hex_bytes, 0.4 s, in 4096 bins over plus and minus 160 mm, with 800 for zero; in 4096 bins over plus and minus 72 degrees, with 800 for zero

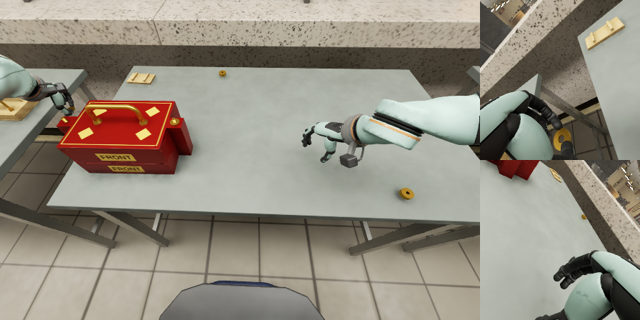R 194 406 301, 0 100 0, -50 0 87, 48, tips 13 9 105, 20 70 105, 5 69 105. L -527 405 463, 0 100 0, 39 0 -92, 10, tips 14 -22 91, 15 -53 92, 5 -37 57. Base. Camera 473, -1 83 56, 100 1 0

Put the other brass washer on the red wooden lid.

80480480080080080067280080080080080080080080080080C82B79E8027F5800FFF800800800800800800800800800800804800
